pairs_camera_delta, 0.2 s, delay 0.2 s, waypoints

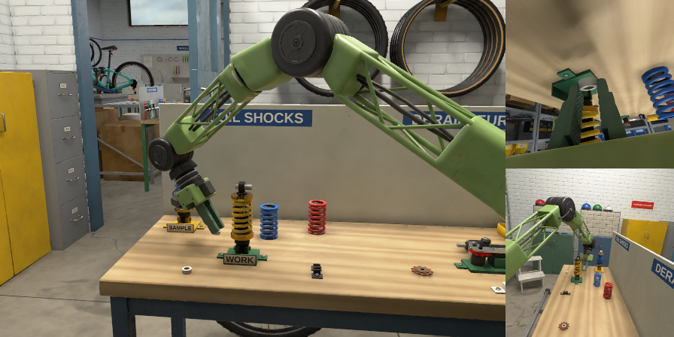R -86 163 1047, 52 86 -2, 33 -18 93, 20. Base. Camera 429, 0 -98 -21

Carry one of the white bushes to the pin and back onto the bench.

position x=+52 y=-49 z=+28 rotation rx=+4.0 ry=-6.6 rz=+15.0 grip=-10 | base forward=+0 left=+0 turn_left=+0.0
